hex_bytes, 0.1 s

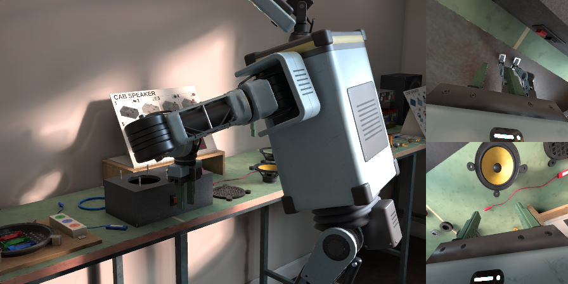R 196 396 1961, 0 100 0, -87 0 -50, 77. L -82 494 1411, 0 100 0, 52 0 85, 41. Base. Camera 576, 0 22 98, 100 0 0

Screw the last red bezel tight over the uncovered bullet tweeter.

7DF6A684F7F77F97F54CB800800800800800800A0C800800800
